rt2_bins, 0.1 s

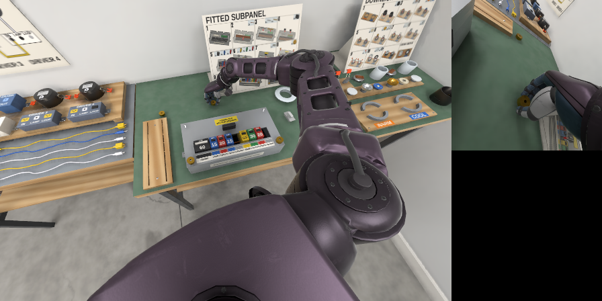R 590 -244 867, 0 0 -100, 71 70 0, 19, tips 13 22 104, 18 54 105, 3 53 106, -11 47 103, -23 49 92. Base. Camera 107 -35 1379, 41 -23 -88, -50 -87 0

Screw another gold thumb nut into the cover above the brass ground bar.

0 125 129 143 128 128 128 243 128 128 128 128 128 128 128 128 128 128 128 128 128 128 128 128 128 128
